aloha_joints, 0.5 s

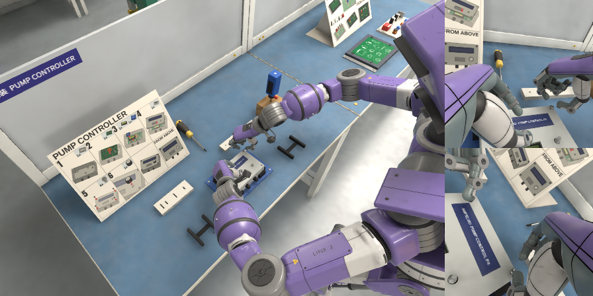R joints 81 25 -82 85 41 -55 43, 559 -10 64, -3 -1 -100, 90 43 -3, 8, tips 17 30 107, 18 64 108, 7 43 74, -10 40 66. L joints 80 55 -88 94 102 -16 23, 517 103 107, -12 -70 -70, -99 17 0, 13, tips 15 -27 124, 15 -67 125, 6 -43 75, -10 -40 66. Torso joints 477. Base. Camera 214 596 1006, 35 -48 -80, -82 -57 -2
[1.398, 0.952, -1.534, 1.647, 1.772, -0.279, 0.403, 0.13, 0.015, -0.027, 0.124, 0.015, -0.067, 0.125, 0.006, -0.043, 0.075, -0.010, -0.040, 0.066, 1.422, 0.436, -1.430, 1.481, 0.721, -0.962, 0.742, 0.08, 0.017, 0.030, 0.107, 0.018, 0.064, 0.108, 0.007, 0.043, 0.074, -0.010, 0.040, 0.066, 0.477, 0.000, 0.000, 0.000]

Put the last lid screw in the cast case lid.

[1.399, 0.952, -1.535, 1.647, 1.771, -0.279, 0.404, 0.14, 0.015, -0.026, 0.125, 0.015, -0.067, 0.125, 0.006, -0.043, 0.075, -0.010, -0.040, 0.066, 1.453, 0.510, -1.394, 1.399, 0.864, -0.897, 0.560, 0.09, 0.017, 0.030, 0.107, 0.018, 0.064, 0.108, 0.006, 0.043, 0.074, -0.010, 0.040, 0.066, 0.477, 0.000, 0.000, 0.000]
